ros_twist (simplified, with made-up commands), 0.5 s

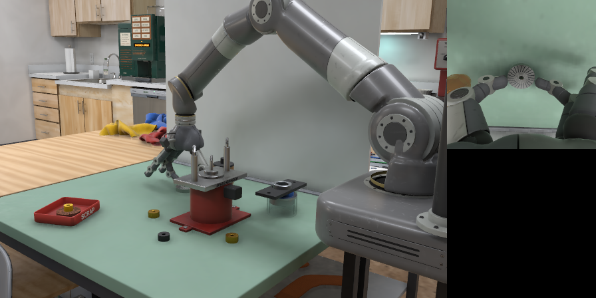R 720 -72 23, 1 0 -100, 100 7 1, 51, tips 0 -38 161, 30 125 157, 0 36 163, -30 125 157. Camera -218 831 415, 64 -74 -22, -75 -66 1

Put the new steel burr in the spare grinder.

twist: {linear: {x: 0.000, y: 0.001, z: -0.033}, angular: {x: 0.00, y: -0.01, z: 0.02}}
gripper: {position: 0.052}
thumb: {thumb_x: 0.000, thumb_y: 0.000, thumb_z: 0.000}
index: {index_x: 0.000, index_y: 0.000, index_z: 0.000}
middle: {middle_x: 0.000, middle_y: 0.000, middle_z: 0.000}
ring: {ring_x: 0.000, ring_y: 0.000, ring_z: 0.000}
